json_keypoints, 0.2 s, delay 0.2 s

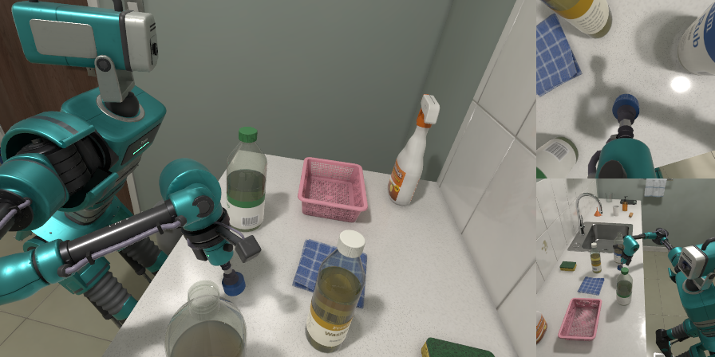R 436 -271 59, 37 -3 -93, -29 -95 -9, 0. Camera 532 -581 470, -14 83 -54, 97 21 7
{"arm": {"points": [391.1, -267.5, 170.2, 438.4, -261.3, 59.6, 432.6, -280.3, 57.9]}}

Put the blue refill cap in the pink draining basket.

{"arm": {"points": [394.8, -262.3, 175.0, 443.8, -256.4, 65.2, 438.0, -275.5, 63.4]}}
